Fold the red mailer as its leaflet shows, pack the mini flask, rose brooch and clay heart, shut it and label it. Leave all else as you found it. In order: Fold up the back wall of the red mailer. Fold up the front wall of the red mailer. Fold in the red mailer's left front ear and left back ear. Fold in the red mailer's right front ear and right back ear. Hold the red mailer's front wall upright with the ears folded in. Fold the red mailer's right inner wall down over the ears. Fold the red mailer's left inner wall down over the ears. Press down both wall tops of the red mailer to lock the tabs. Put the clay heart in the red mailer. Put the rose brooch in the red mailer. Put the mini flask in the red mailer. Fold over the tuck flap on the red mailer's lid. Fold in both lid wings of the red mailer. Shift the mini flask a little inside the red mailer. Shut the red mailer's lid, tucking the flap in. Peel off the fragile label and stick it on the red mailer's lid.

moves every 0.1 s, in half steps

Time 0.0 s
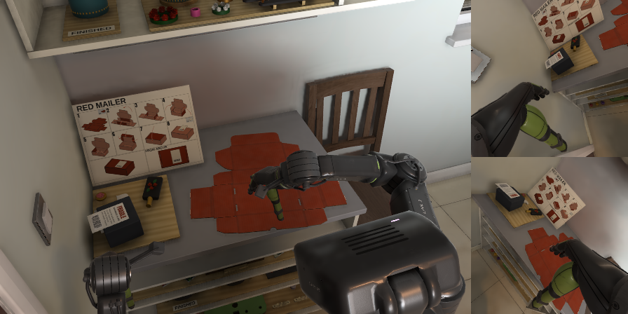C542 R512694421500600499441501581096t515488623i521606624m504606625r487607622l472604602e597671421 L425706370501600499558499419096t515512623i521394624m504394625r487393622l472396602e438716304

R501498498 L501498498
B503498496
B510492487
B520485474
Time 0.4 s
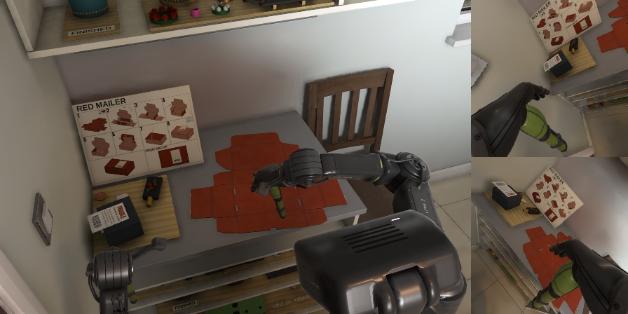C542 R515693424501600500443501582096t515488623i521606624m504606625r487607622l472604602e599671423 L427706376501600500556500417096t515512623i521394624m504394625r487393622l472396602e438716308

B529477461
B537470450
B542465442
B546462437
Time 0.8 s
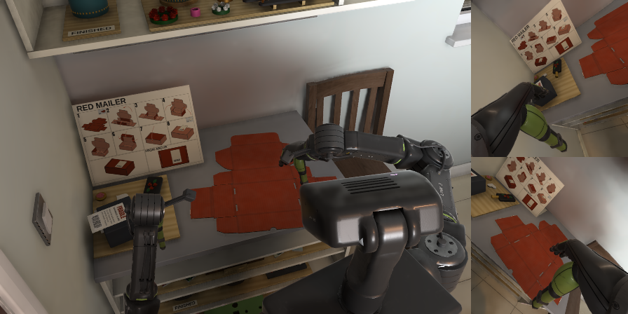C542 R537694450500600499458501591096t515488623i521606624m504606625r487607622l472604602e618671433 L442706417501600499542499409096t515512623i521394624m504394625r487393622l472396602e442716344

B548460434
B547461434
B545462437
B542465441
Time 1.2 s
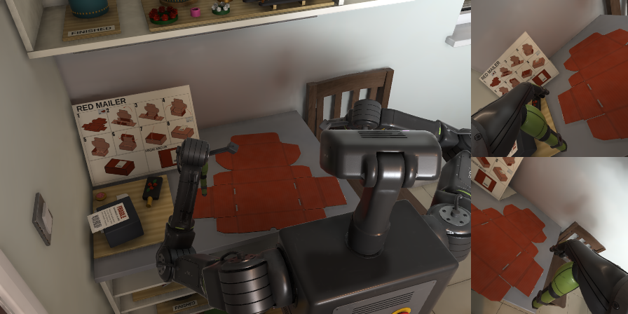C542 R570694476500600499476501597096t515488623i521606624m504606625r487607622l472604602e645671444 L470706462500600499523499403096t515512623i521394624m504394625r487393622l472396602e455716391

B537470449
B530476460
B521483471
B511491484
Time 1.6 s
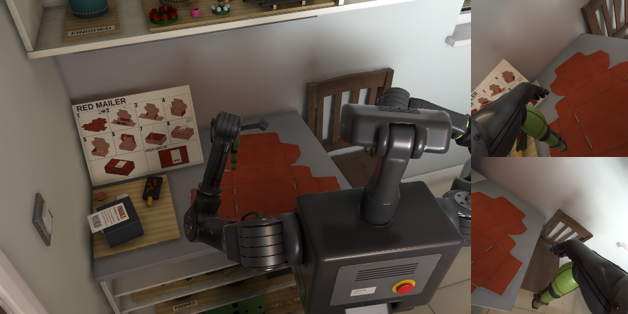C542 R591694488500600499488501599096t515488623i521606624m504606625r487607622l472604602e664671447 L491706485500600499512499401096t515512623i521394624m504394625r487393622l472396602e468716419

hold
hold
hold
hold
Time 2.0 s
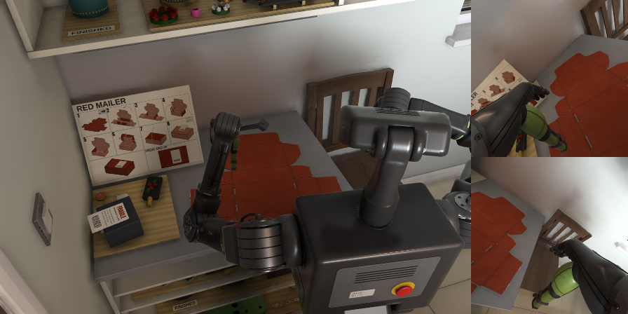C542 R590693486500600499488501599096t515488623i521606624m504606625r487607622l472604602e665671447 L490706484500600499512499401096t515512623i521394624m504394625r487393622l472396602e469716421

hold
hold
hold
hold
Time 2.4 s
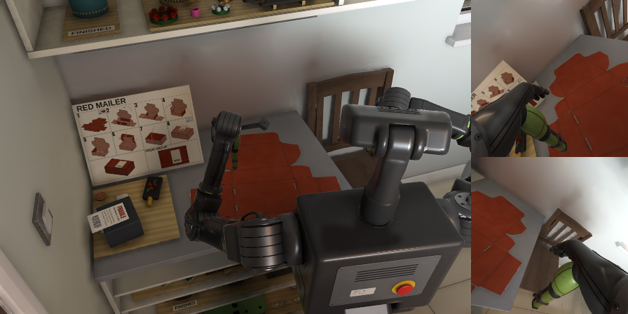C542 R591694487500600499488501599096t515488623i521606624m504606625r487607622l472604602e665671447 L490706485500600499512499401096t515512623i521394624m504394625r487393622l472396602e469716421

hold
B498492507
B494478519
B490464532
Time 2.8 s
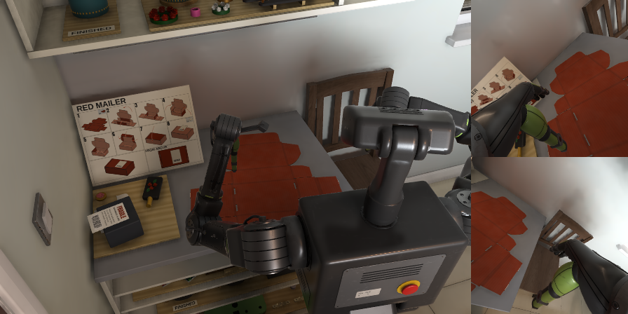C542 R591694488501600499484501599096t515488623i521606624m504606625r487607622l472604602e667671449 L490707482501600499516499401096t515512623i521394624m504394625r487393622l472396602e472716418

B488455539
B487452540
B488456537
B491467528
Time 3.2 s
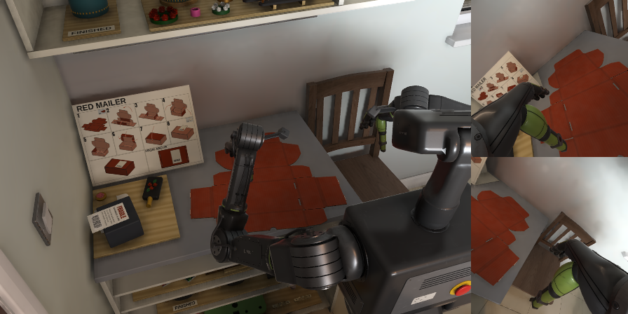C542 R600694487500600499472501596096t515488623i521606624m504606625r487607622l472604602e678671458 L501705470500600499527499404096t515512623i521394624m504394625r487393622l472396602e488716405

B496484515
R487498499
hold
hold
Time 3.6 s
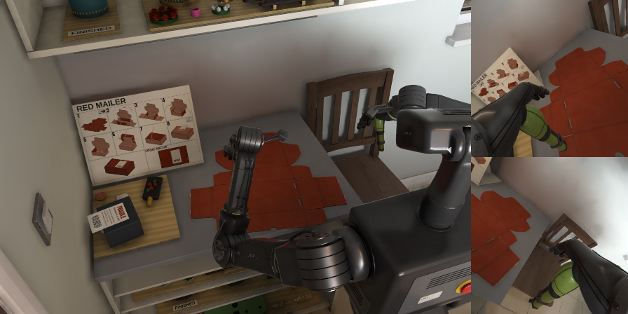C542 R598694488501600499471501596096t515488623i521606624m504606625r487607622l472604602e678671461 L499707469501600499529499404096t515512623i521394624m504394625r487393622l472396602e490716401

hold
hold
hold
hold
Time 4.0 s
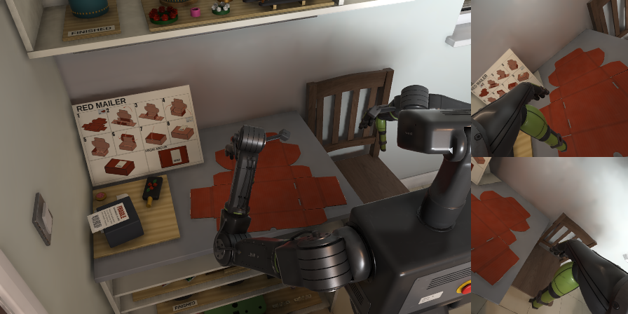C542 R600694488500600499471501596096t515488623i521606624m504606625r487607622l472604602e679671461 L501706469500600499528499404096t515512623i521394624m504394625r487393622l472396602e491716402

hold
hold
hold
hold
R500500496499500502500
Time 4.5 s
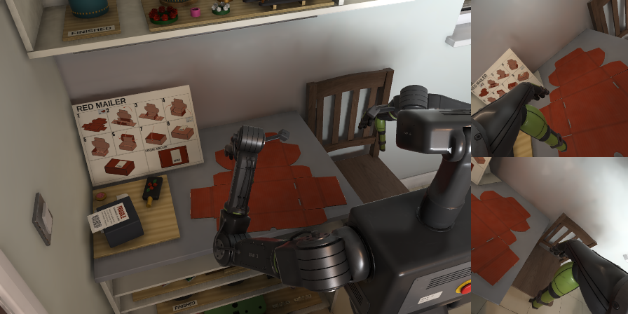C542 R599694488500600499471501596096t515488623i521606624m504606625r487607622l472604602e679671461 L500706469500600499529499404096t515512623i521394624m504394625r487393622l472396602e491716402

R497502492496502505500
R495504487490504508500
R492506483486504511500e503500497
R490506478483506514500e509496495
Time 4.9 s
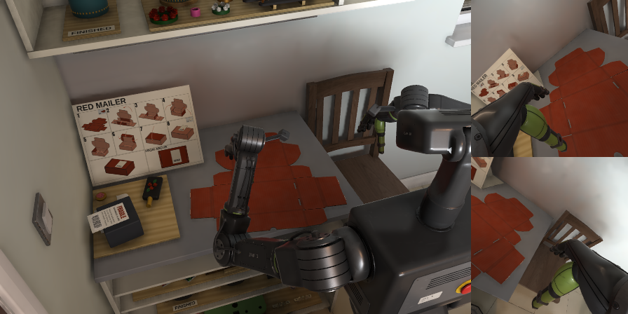C542 R598695485494600492473506596096t515488623i521606624m504606625r487607622l472604602e680672460 L500706469500600499529499404096t515512623i521394624m504394625r487393622l472396602e491716402

R488506473479508517500e511498494
R487508470474510519500e511506494
R485508465470512522500e510508493
R483502461464516525500e515506491
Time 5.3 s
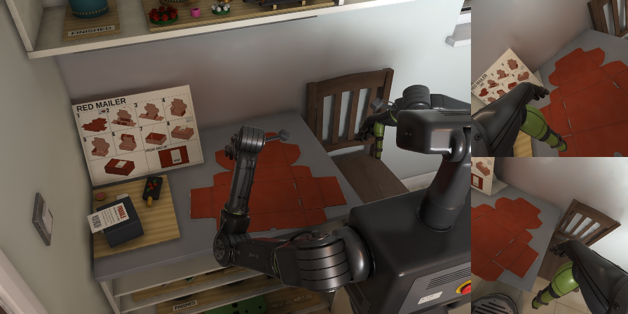C542 R594697478479594474479521595096t515488623i521606624m504606625r487607622l472604602e682672459 L500706469500600499529499404096t515512623i521394624m504394625r487393622l472396602e491716402

R482498457459518527500e516502490
R482496454454522527500e518504489
R481488451450524528500e514502489
R481480451445526528500e514506489
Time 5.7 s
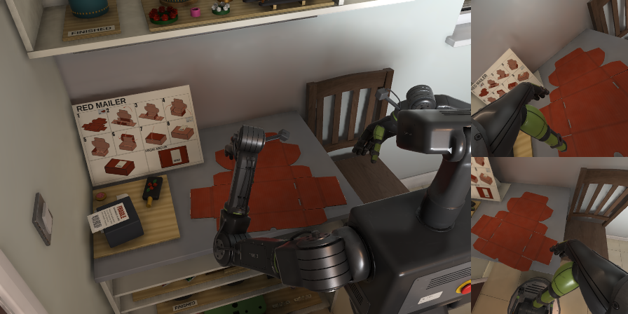C542 R589695468455574450487549586096t515488623i521606624m504606625r487607622l472604602e686673456 L500706469500600499529499404096t515512623i521394624m504394625r487393622l472396602e491716402

R480472453439530527500e519504487
R482466454433534526500e520504485
R483454461428536526500e524502482
R485446466422538526500e524510482
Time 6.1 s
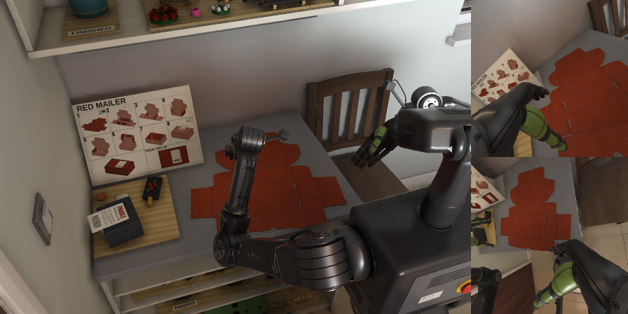C542 R583686458428532439491584554096t515488623i521606624m504606625r487607622l472604602e691674453 L500706469500600499529499404096t515512623i521394624m504394625r487393622l472396602e491716402

R489438477417538523500e518508484
R492434488411538521500e519504482
R496428498406538518500e523502480
R499428511401538518500e523504478
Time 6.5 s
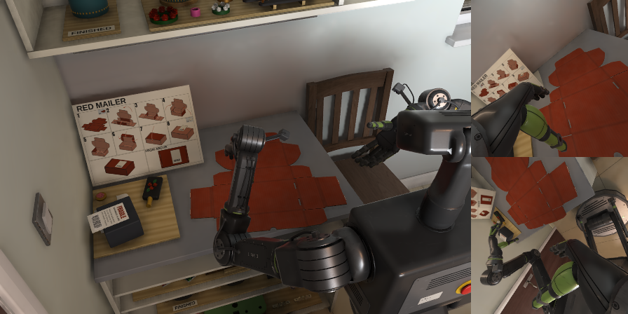C542 R581670456410483459484599494096t515488623i521606624m504606625r487607622l472604602e696675449 L500706469500600499529499404096t515512623i521394624m504394625r487393622l472396602e491716402

R504428524398536517500
R511430538393532517500
R516434551394528520500
R524440564393526521500
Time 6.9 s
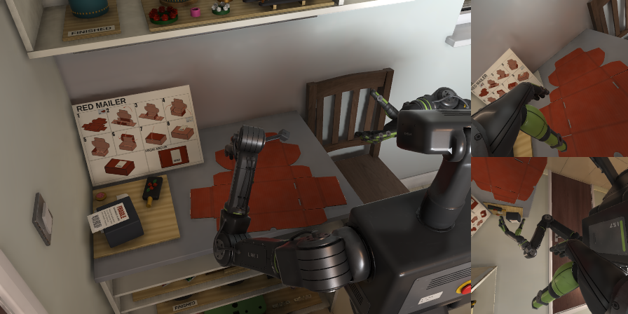C542 R582655465409458503466570437096t515488623i521606624m504606625r487607622l472604602e700676444 L500706469500600499529499404096t515512623i521394624m504394625r487393622l472396602e491716402

R529450575392522523500
R536462585393520526500
R542472590394518528500
R547486594395516531500
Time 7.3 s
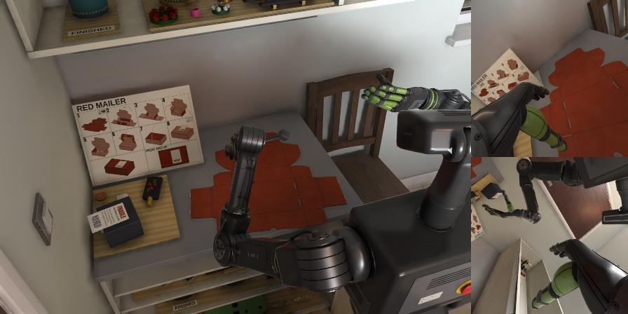C542 R591645487423470556445486417096t515488623i521606624m504606625r487607622l472604602e703679440 L500706469500600499529499404096t515512623i521394624m504394625r487393622l472396602e491716402

R551502596399514533500
R555516596399512533500
R557528590401510534500
R557538581402508536500
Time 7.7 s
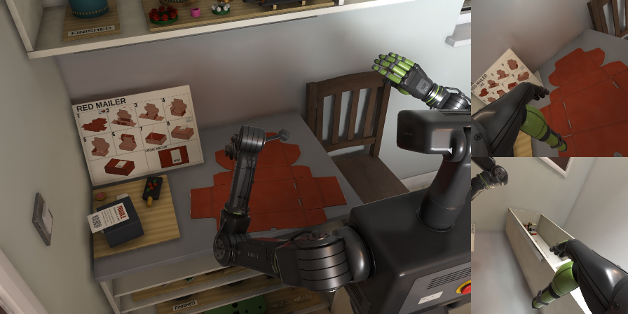C542 R602649507432500573450428453096t515488623i521606624m504606625r487607622l472604602e705682437 L500706469500600499529499404096t515512623i521394624m504394625r487393622l472396602e491716402

R557546572405508538500
R555554563410506538500
R552558550414504538500
R550560540416504538500
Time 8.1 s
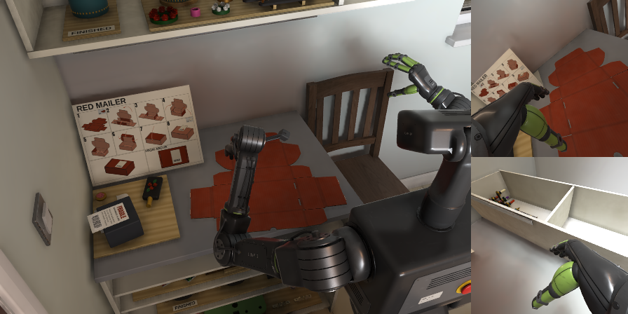C542 R617664524429534561478406527096t515488623i521606624m504606625r487607622l472604602e707685434 L500706469500600499529499404096t515512623i521394624m504394625r487393622l472396602e491716402

R543558531418502539500
R540556523422502541500e505504485
R537552515427502539500e505512489 Le500498500
R531552510431500539500
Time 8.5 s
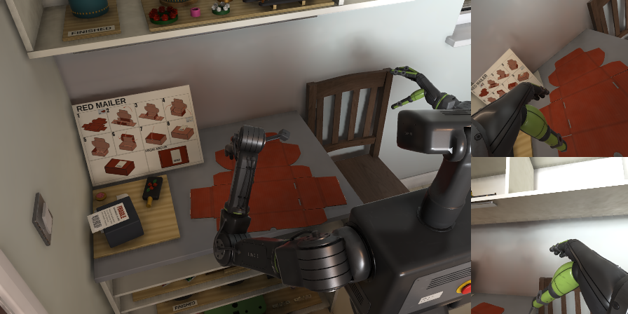C542 R625678528417540539505436577096t515488623i521606624m504606625r487607622l472604602e708685431 L500706469500600499529499404096t515512623i521394624m504394625r487393622l472396602e491716402

R527542504437500537500
R525538498439500536500
R520532494446500537500
R517528492449500534500
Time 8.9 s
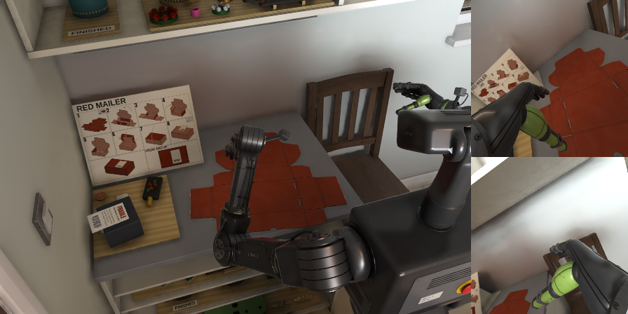C542 R630686528408530524516475596096t515488623i521606624m504606625r487607622l472604602e710686429 L501706469500600499529499404096t515512623i521394624m504394625r487393622l472396602e490716402

R515520491455500530500
R514516489461498528500
R511514490464498525500
R509510491468498523500
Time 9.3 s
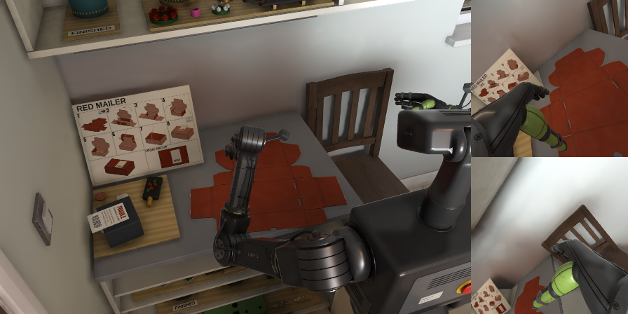C542 R634691526402512515517516597096t515488623i521606624m504606625r487607622l472604602e711686427 L500706469500600499529499404096t515512623i521394624m504394625r487393622l472396602e490716402

R507506490473500521500
R506504492476500518500
R503502493482498516500
R503500493486498511500
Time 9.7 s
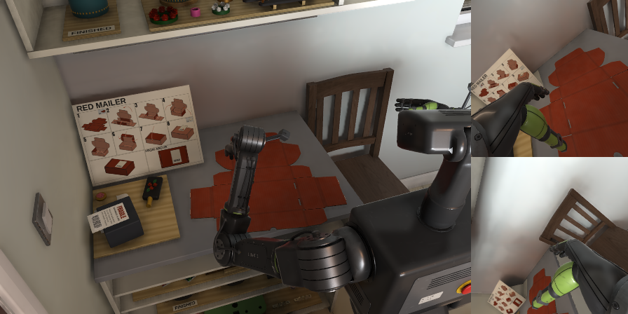C542 R635692525401500513512536593096t515488623i521606624m504606625r487607622l472604602e711686426 L500706469500600499529499404096t515512623i521394624m504394625r487393622l472396602e490716402

R503498495490500507500
R500498496496500505500
hold
R499498497
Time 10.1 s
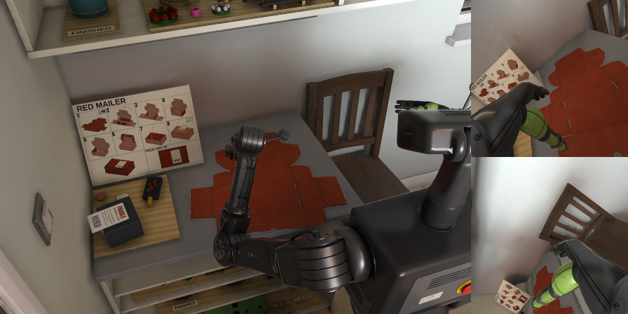C542 R636692524401497513510541591096t515488623i521606624m504606625r487607622l472604602e711686425 L500706469500600499529499404096t515512623i521394624m504394625r487393622l472396602e490716402

hold
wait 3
R497496497
R498494495
R498494495
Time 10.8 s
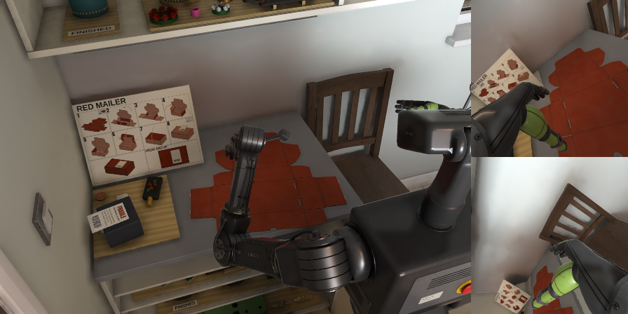C542 R636692524401497513510540591096t515488623i521606624m504606625r487607622l472604602e711686425 L500706469500600499529499404096t515512623i521394624m504394625r487393622l472396602e490716402

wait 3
Lt500502499i500497498m500499499
Lt500509496i500489495m500493497r500497498l500499499
Lt500517490i500481488m500485491r500489494l499493495
Lt499519487i500479486m500483489r500485491l499489492
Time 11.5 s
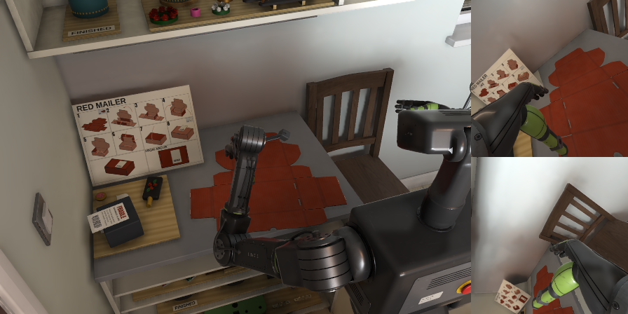C542 R636692524401497513510540591096t515488623i521606624m504606625r487607622l472604602e711686425 L500706469500600499529499404096t515517621i521390623m504390623r487392621l472396602e490716402

Lt500516488i500486489m500484487r500484489l498481484
Lt499509492i500492492m500489491
Lr500494494l499492492
Lm500497498r500494494l499496495
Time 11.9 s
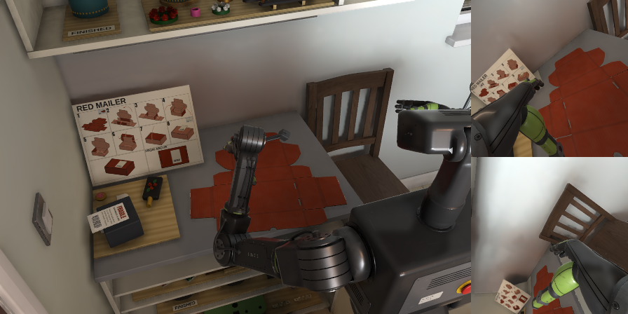C542 R636692524401497513510540591096t515488623i521606624m504606625r487607622l472604602e711686425 L500706469500600499529499404096t514536607i521371608m504371609r487374609l470378588e490716402

Rt510495499 Lt500500499m500499499r500495496l499496495
Rt516486494 Lt501500499l499497496
Rt515484492
Rt516487492
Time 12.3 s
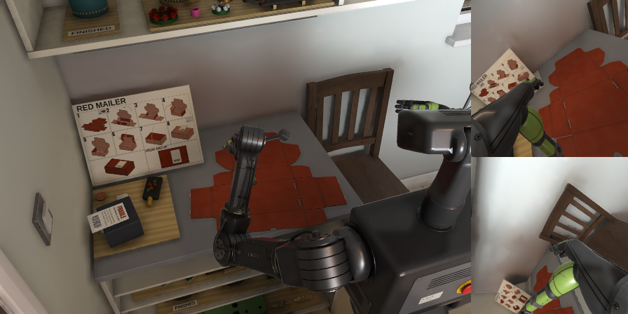C542 R636692524401497513510540591096t529477619i521606624m504606625r487607622l472604602e711686425 L500706469500600499529499404096t515536606i521370607m504370608r487369605l470376585e490716402

Rt515494494
Rt513498496
Rt514500496
Rt511500497
